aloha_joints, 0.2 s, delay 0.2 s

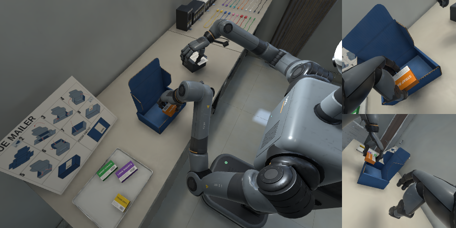R joints 19 60 1 109 98 -65 -30, 581 -261 956, 20 31 -93, 53 76 37, 62, tips 17 8 124, 27 86 125, 6 87 125, -16 86 121. L joints 34 14 -35 118 9 -107 44, 533 28 914, -1 1 -100, -100 9 1, 47, tips 17 -15 124, 26 -78 125, 6 -78 125, -15 -78 121. Torso joints 561. Base. Camera 270 418 1565, 31 -45 -84, -85 -52 -4
[0.597, 0.248, -0.619, 2.065, 0.162, -1.868, 0.776, 0.49, 0.017, -0.015, 0.124, 0.026, -0.078, 0.125, 0.006, -0.078, 0.125, -0.015, -0.078, 0.121, 0.325, 1.048, 0.014, 1.908, 1.704, -1.143, -0.529, 0.65, 0.017, 0.008, 0.124, 0.027, 0.086, 0.125, 0.006, 0.087, 0.125, -0.016, 0.086, 0.121, 0.561, 0.000, 0.000, 0.000]

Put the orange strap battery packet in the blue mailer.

[0.777, 0.210, -0.691, 1.803, 0.232, -1.746, 0.857, 0.33, 0.018, -0.031, 0.121, 0.025, -0.070, 0.124, 0.006, -0.072, 0.124, -0.015, -0.076, 0.121, 0.324, 1.047, 0.014, 1.910, 1.703, -1.141, -0.529, 0.65, 0.017, 0.007, 0.124, 0.027, 0.086, 0.124, 0.006, 0.086, 0.125, -0.016, 0.086, 0.121, 0.562, 0.000, 0.000, 0.000]
